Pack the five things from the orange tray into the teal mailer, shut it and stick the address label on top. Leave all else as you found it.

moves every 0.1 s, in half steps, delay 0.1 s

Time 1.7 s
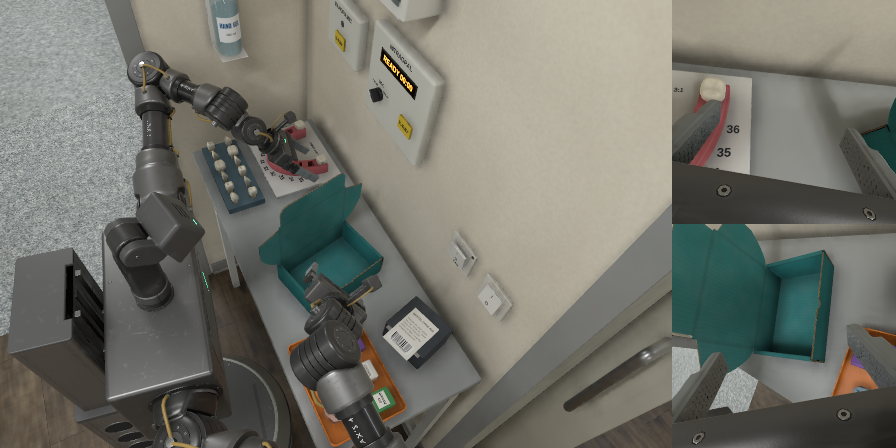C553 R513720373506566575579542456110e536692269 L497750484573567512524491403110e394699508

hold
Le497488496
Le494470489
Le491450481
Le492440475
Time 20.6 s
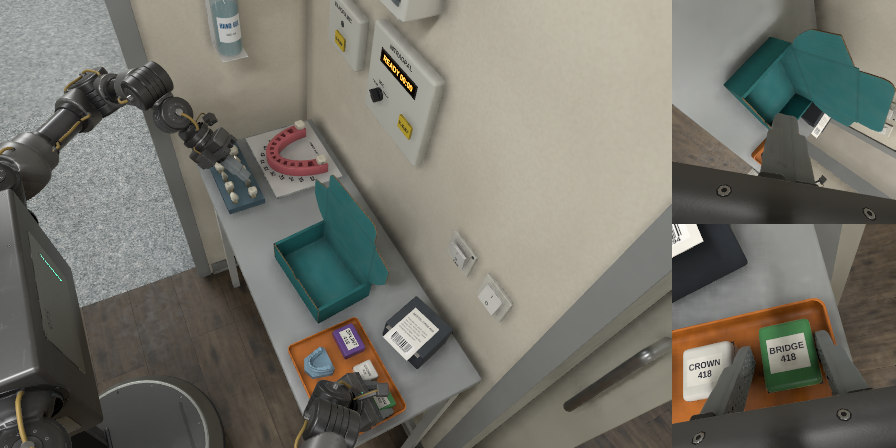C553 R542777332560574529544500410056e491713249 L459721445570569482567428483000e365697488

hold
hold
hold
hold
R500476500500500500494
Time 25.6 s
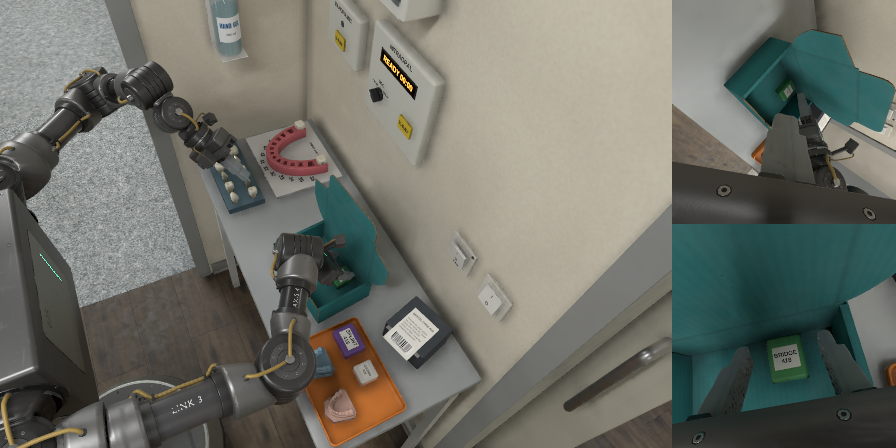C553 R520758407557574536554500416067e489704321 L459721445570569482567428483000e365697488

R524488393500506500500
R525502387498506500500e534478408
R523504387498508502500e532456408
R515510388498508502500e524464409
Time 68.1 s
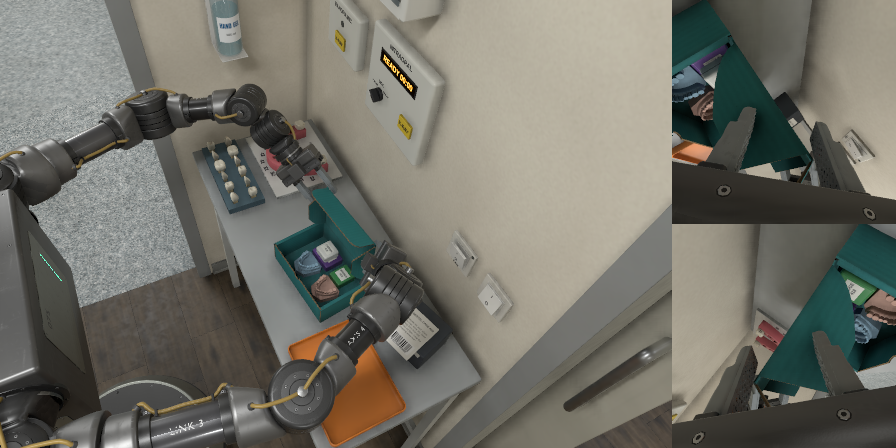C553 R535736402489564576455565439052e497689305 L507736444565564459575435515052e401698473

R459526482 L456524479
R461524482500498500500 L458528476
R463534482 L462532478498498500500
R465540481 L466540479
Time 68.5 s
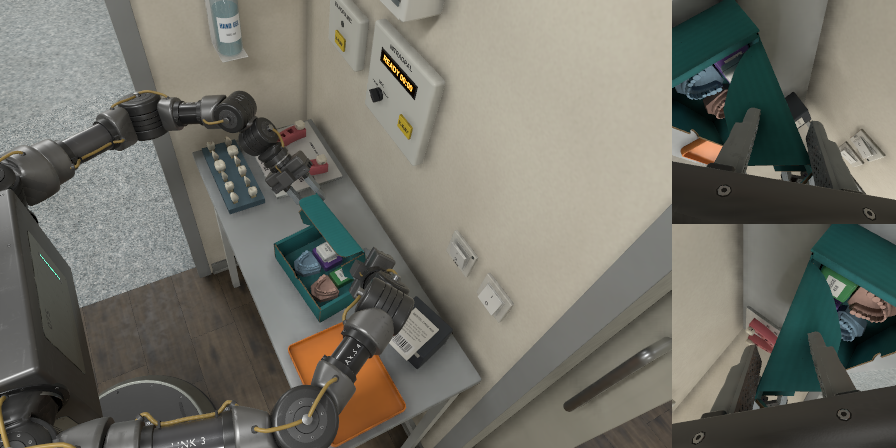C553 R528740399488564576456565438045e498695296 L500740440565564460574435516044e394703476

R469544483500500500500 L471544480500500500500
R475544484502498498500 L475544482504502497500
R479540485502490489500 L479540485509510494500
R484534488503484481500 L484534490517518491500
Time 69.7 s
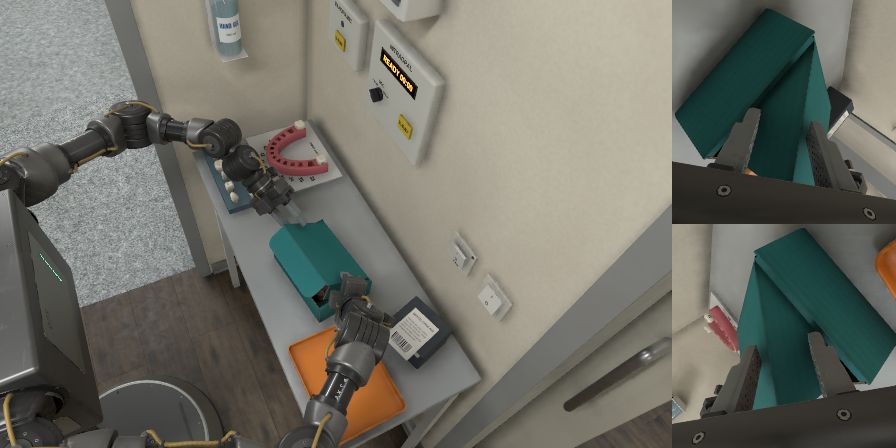C553 R518756393488564576486575435045e498705284 L490756434566564460566425489044e385713478

R498490476500502500513 L504502499506504499500
R492478451500506500500 L508502501509510494500
R467464434497516496500 L512504500515514492500
R438460439496526490500 L514504498519518489500
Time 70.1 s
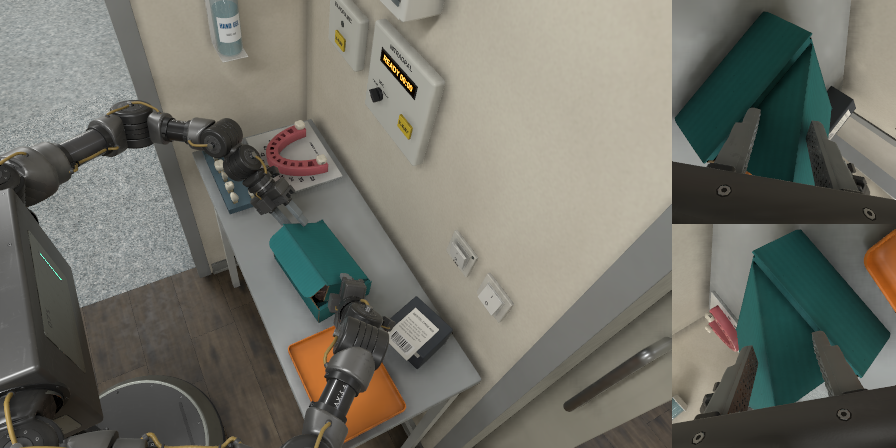C553 R518754388489564576485575435058e498705279 L491756434565564460564425485044e386712478

R419460464496534486500 L514504498519518489500
R412464494496536486500 L510506498515516492500
R417470535494534489500 L506512501
R424478569494530489500 L504518501504504499500
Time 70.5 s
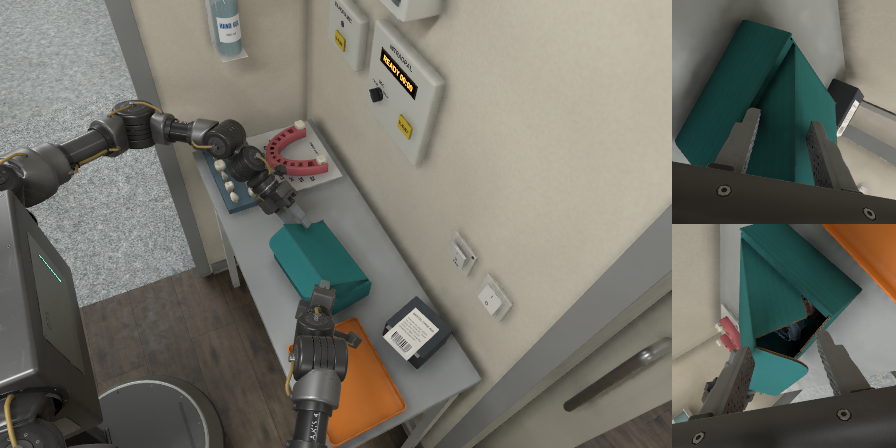C553 R503746380511566574477574437058e498704267 L493756434566564460556423469044e388711477

R433484592496528490500
R436486597496524490500e493460663
R443492598497520492500
R448496595497514494500
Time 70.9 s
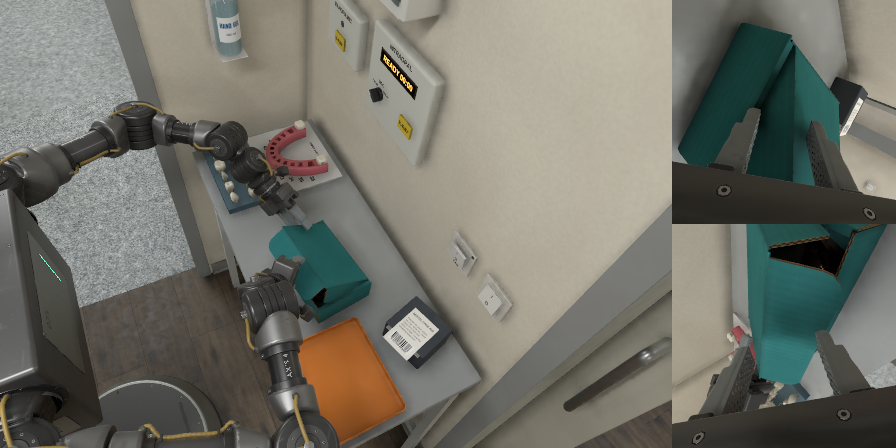C553 R489743396529567569470575440058e498699293 L494758434565564459555423467044e388712477

R458504582498508498500
R471506561
R487506532
hold
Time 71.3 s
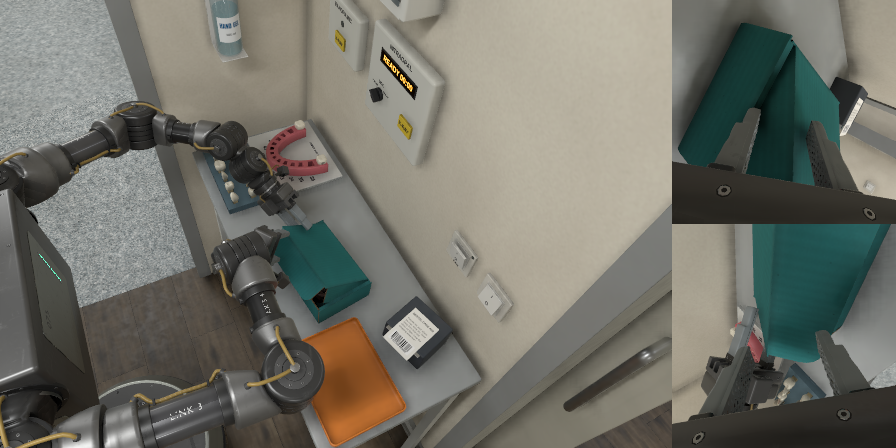C553 R480742412535567565468574441058e493696316 L494758434565564459555423467044e388712477

hold
hold
hold
hold
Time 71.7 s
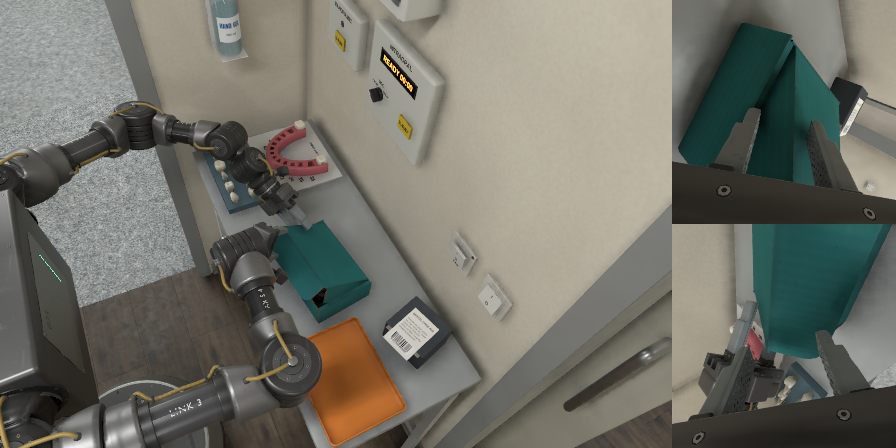C553 R480743413535567566468574441058e492696318 L494758434565564459555423467044e388712477

hold
R502502502
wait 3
R507514503500502500500
R511526508500504500500
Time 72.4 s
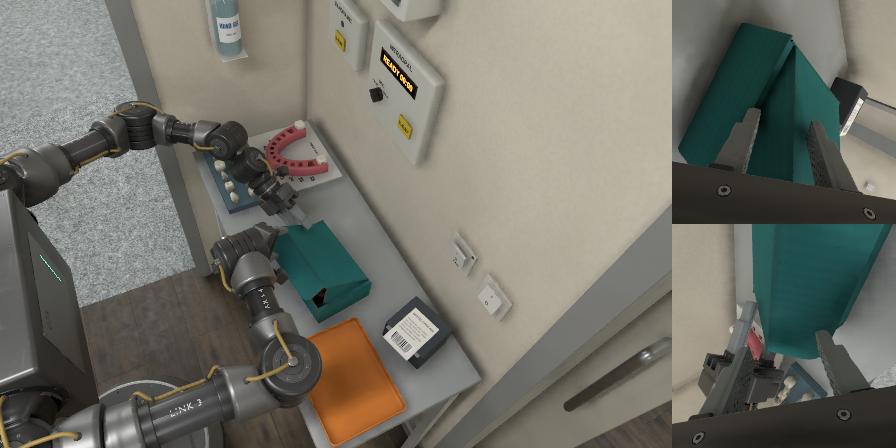C553 R480743414535567566468574441058e492696318 L494758434565564459555423467044e388712477

R516530512
R520522513
R522520513
R524520510
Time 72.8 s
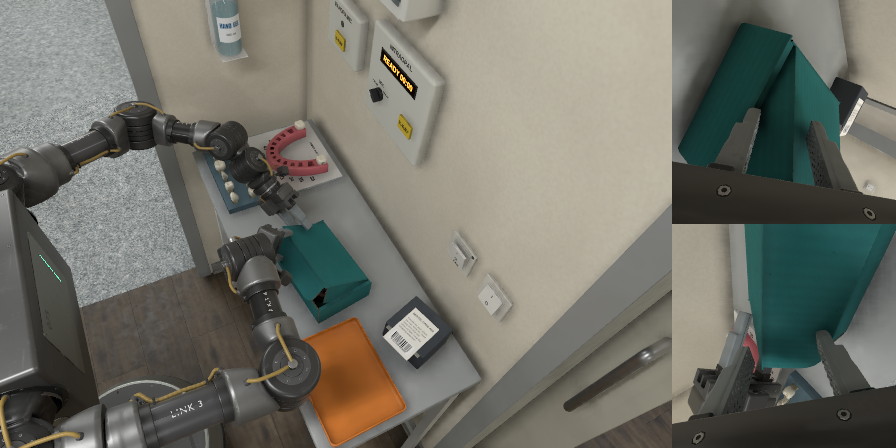C553 R483748416536567565467574442058e491700317 L494758434565564460555423467044e388712477

R526514512
R527508514
R520504511
hold
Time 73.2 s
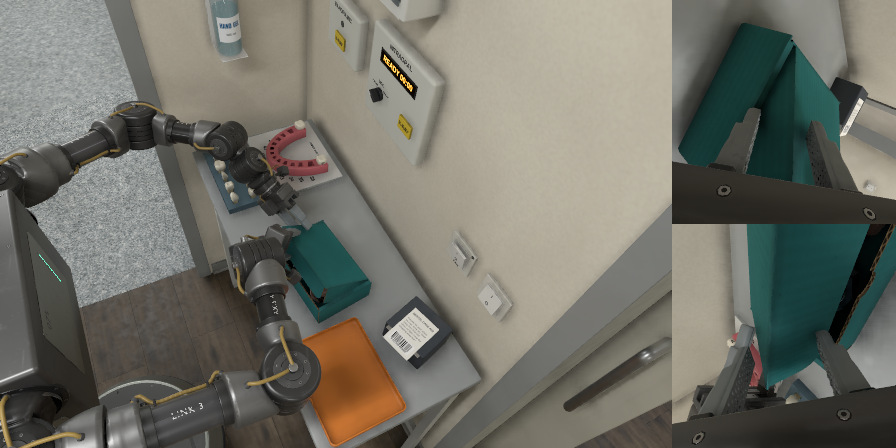C553 R487750418536567565467574442058e491702317 L494758434565564460555423467044e388712477

hold
hold
R500504498500498498486
R499506494
R499512492
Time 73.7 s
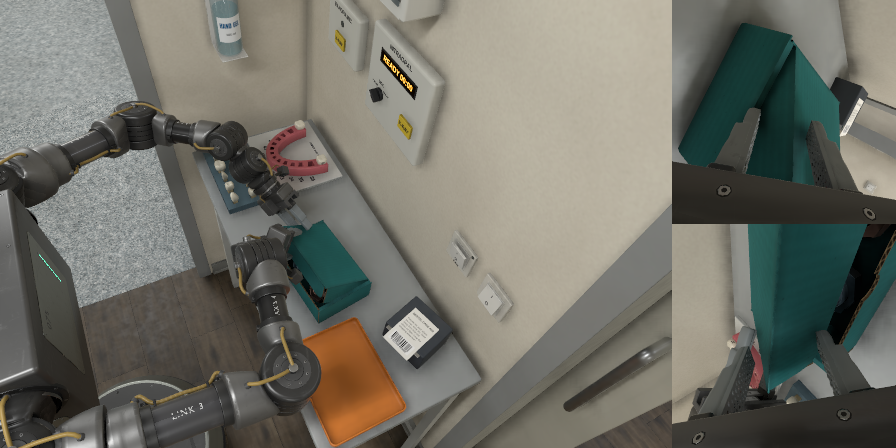C553 R488751418536567565467574442058e491702316 L494758434565564460555423467044e388712477

R499516494
R499524496
R500526498
R500526498500500500500
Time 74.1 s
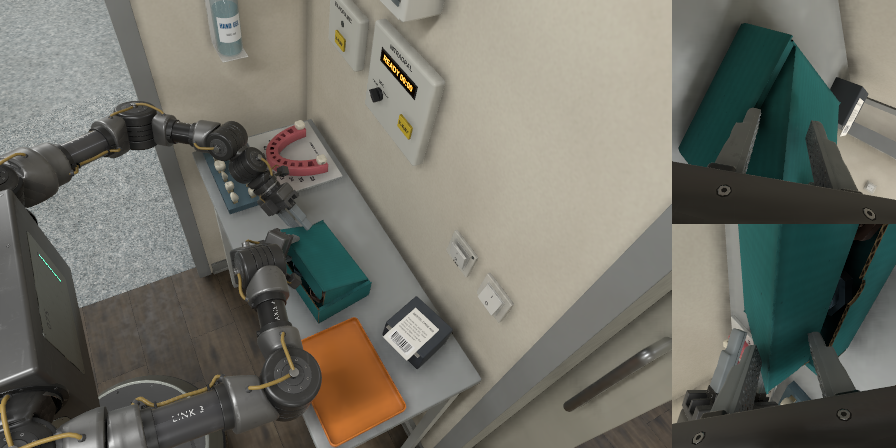C553 R487754417536567565468575442044e492704315 L494758434565564460555423466043e388712477

R498524498
R495518495e501504496
R491508493
R486500490 L500506502
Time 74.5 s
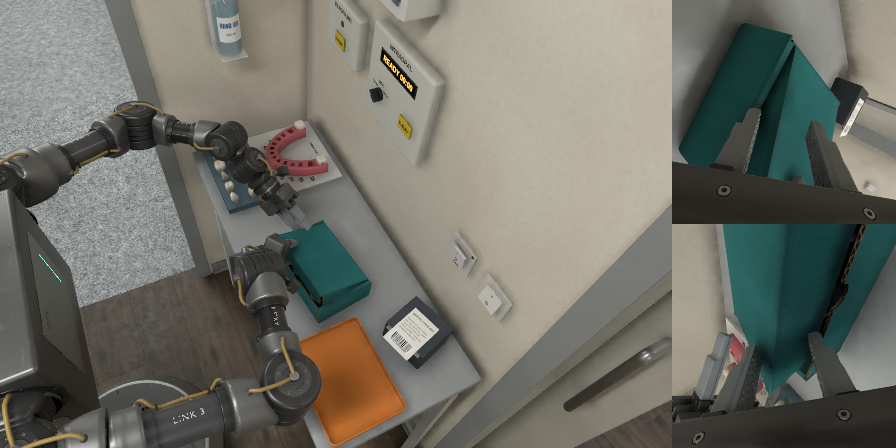C553 R486757416536566565468575442044e491707314 L494758434565564460555423466043e388712477

R484500490
R491514493
R496532499
R500542500
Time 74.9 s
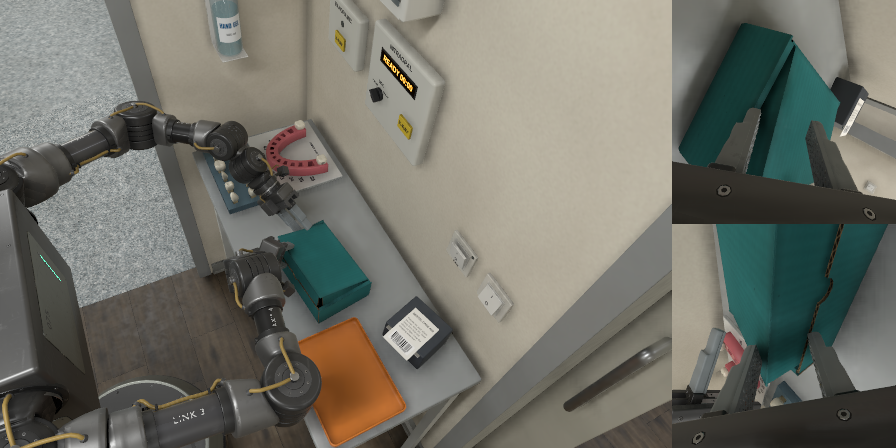C553 R484758414536566565468575442044e491707314 L494758434565564460555423466043e388712477

R502544502
R504536501
R502528502
R502524502
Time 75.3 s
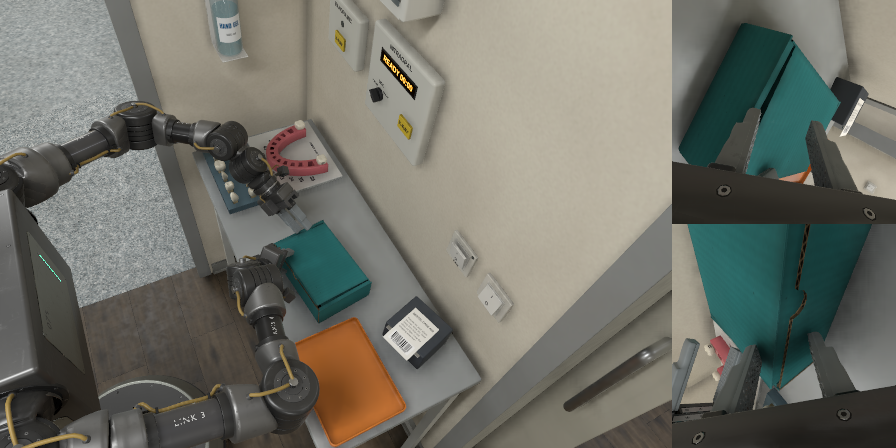C553 R484766414536566565468575442044e491712312 L494758434565564460555423466043e388712477

R502522502
R502516502
hold
hold
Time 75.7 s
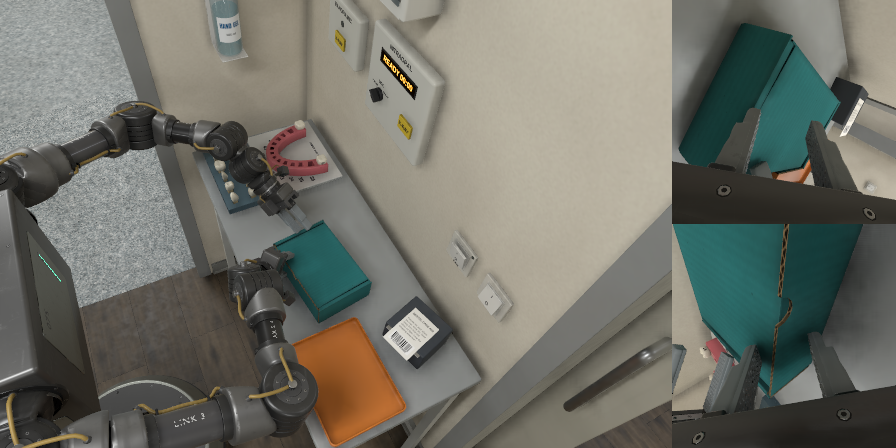C553 R484769415536566566468575442044e490714312 L494758434565564460555423466043e388712477

R496484490 L504492501500498500460
R493462479 L508480501500498502460
R496444462502500502503e519466477 L524480498502496502460e525480492
R503448445504500501503 L538490496503494504500e538482484
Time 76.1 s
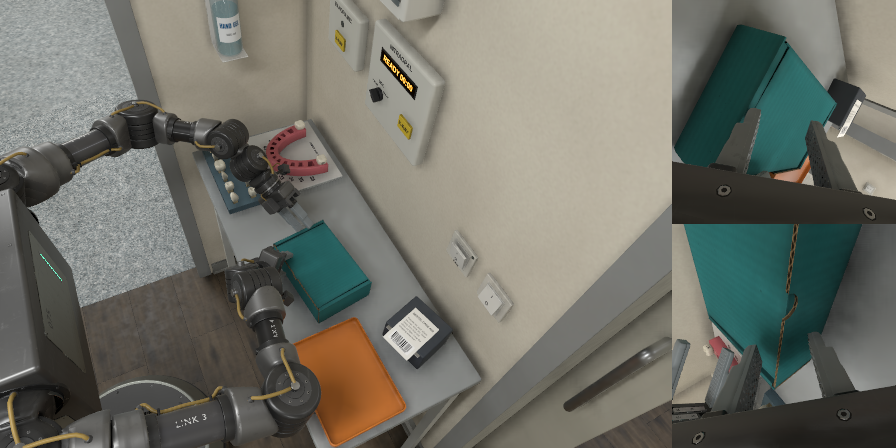C553 R483764412536567565468575442044e491713311 L495756434565565460556424467035e389711477

R523466426509498503503 L545500493503492504472e545490477
R543486410511498504500 L544506495503492504500e539492478
R555498402513498504500 L528506496e524500484
R558498404512498502500 L512502498e511502492
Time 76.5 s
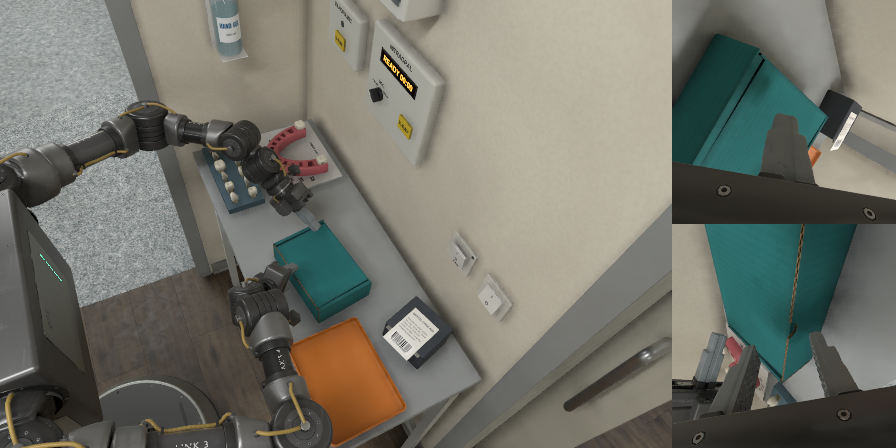C553 R488758397534563569467577446047e496710295 L503756433565567464559426468000e397708473

R558498408512498502500
R563496413513498504500
R574498417513498504500
R583498422513498504500
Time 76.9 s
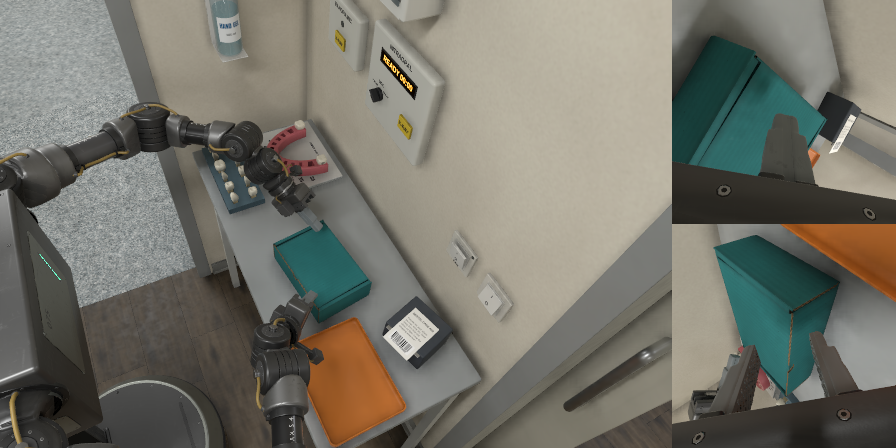C553 R501758378532558575466581452047e496712266 L504756433565567465559426468000e398708472

R586498428512498502500
R589498433512498502500
R592498439512500502500e483486444
R596498442512500502500e487486457
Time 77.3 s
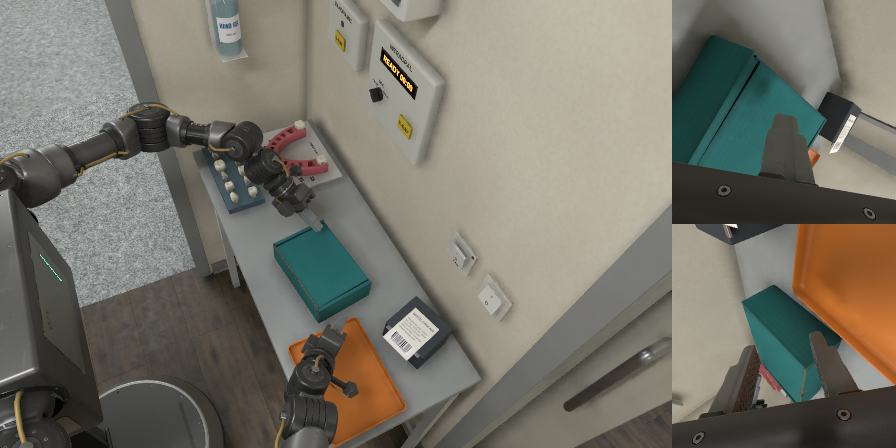C553 R516758366530553579465584458047e491712248 L504756433565567465559426468000e398708472

R594498445511498502500
R591498447511498502500
R574496456509500503500
R554498467506500501500
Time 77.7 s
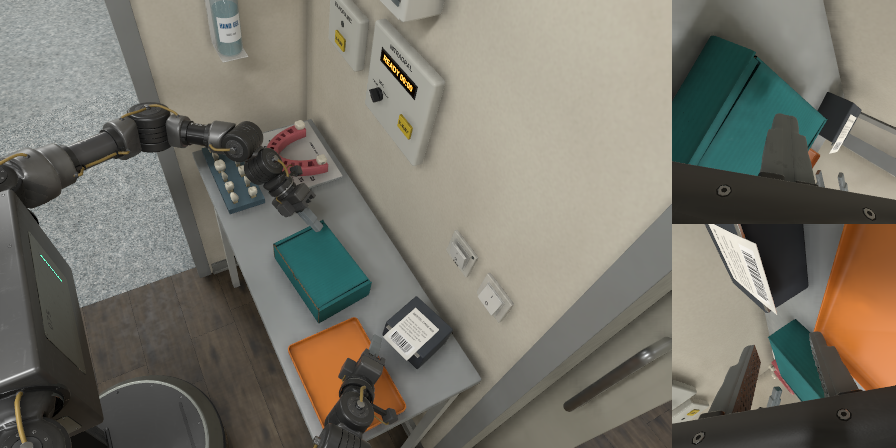C553 R535757354528547584464586464047e489710241 L504756433565567465559426468000e398709472

R528498483
R511500494
hold
hold
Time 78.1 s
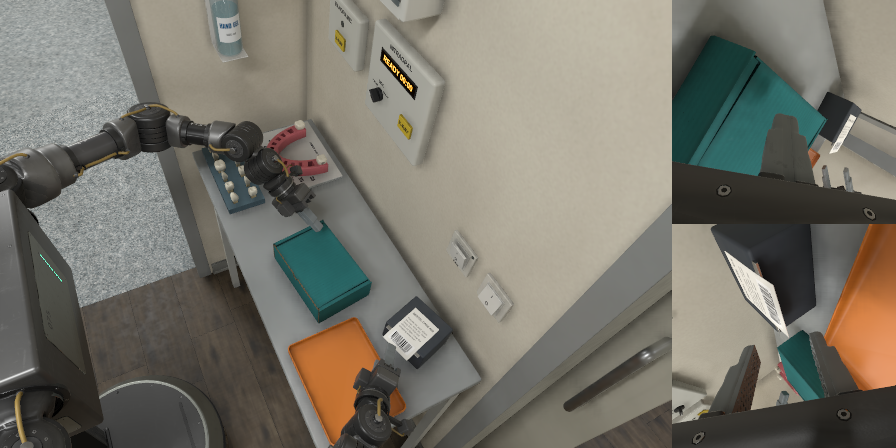C553 R542757350528545585463587467047e488710240 L504756433565567465559426468000e398709472

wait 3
R498498500
hold
hold
R500500500
hold
hold
R515508516500500502500
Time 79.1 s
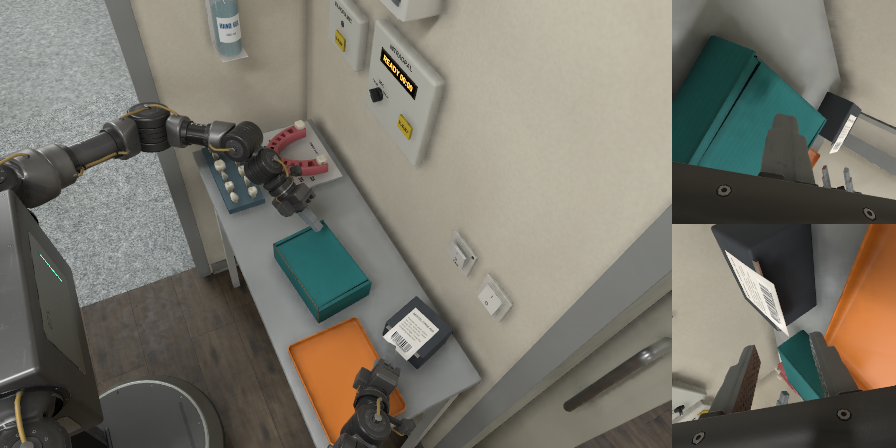C553 R542757350528545585463587467047e488710240 L504756433565567465559426468000e398709472

R529516530500498502500
R534518537
R533514531
R529506528
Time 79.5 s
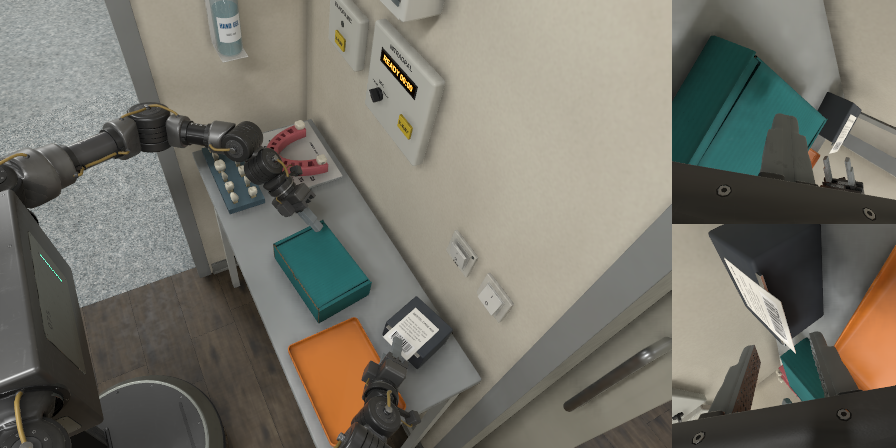C553 R547760356527545585463587466047e491711247 L504756433565567465559426468000e398709472

R524502523
R514500514
hold
hold
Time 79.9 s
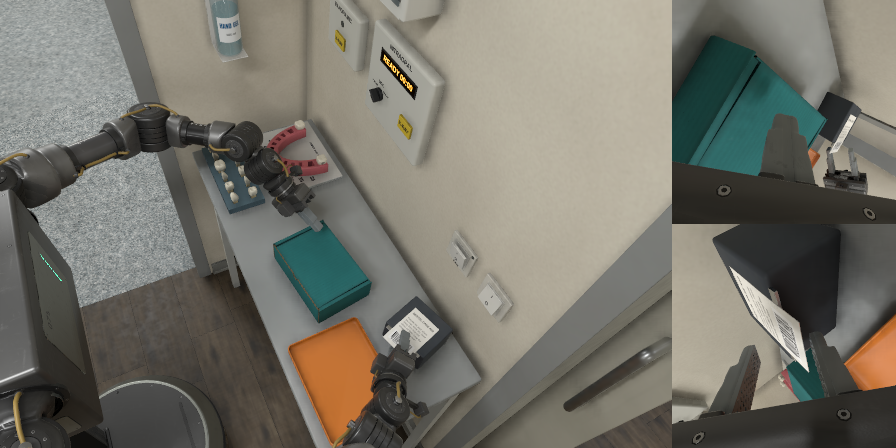C553 R551760359527545585463587466047e493712253 L504756433565567465559426468000e398709472

R500500500500500500460
R500500500500500500460
R500500500500500500460
R500500500500500500460
hold
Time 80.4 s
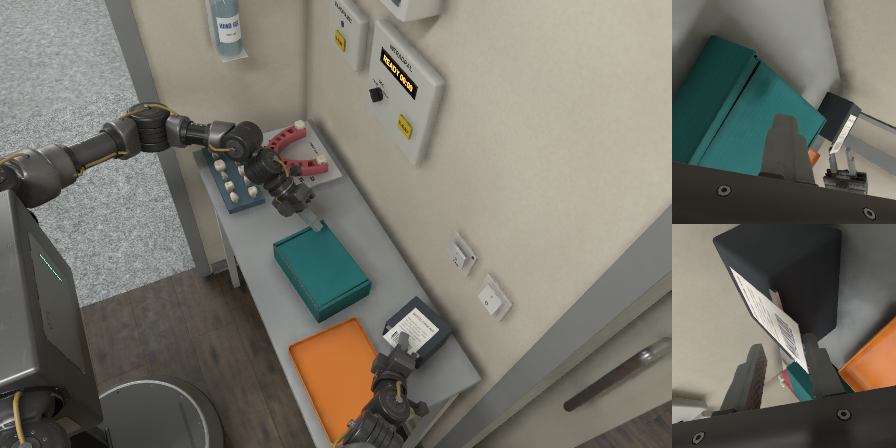C553 R551760360527545585463586466034e493712254 L504756433565567465559426468000e398709472

hold
hold
R498502498
hold
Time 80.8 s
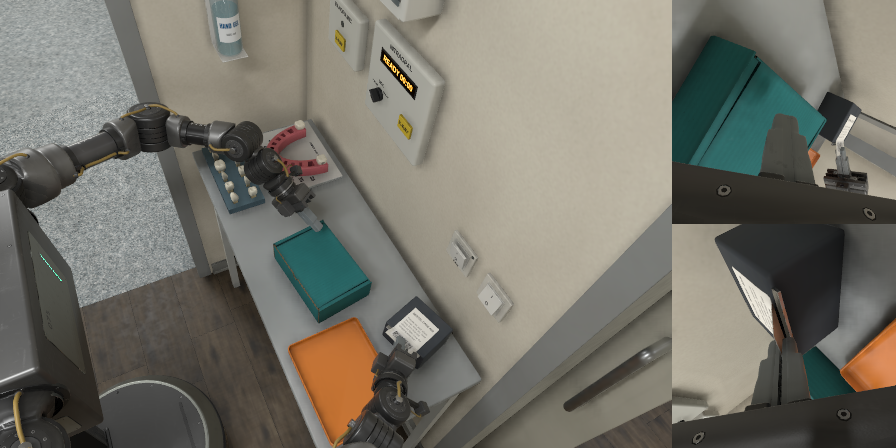C553 R552760360527544585463587467000e493712254 L504756433565567465559426468000e398709472

hold
R498486498
R500472498
R500458498
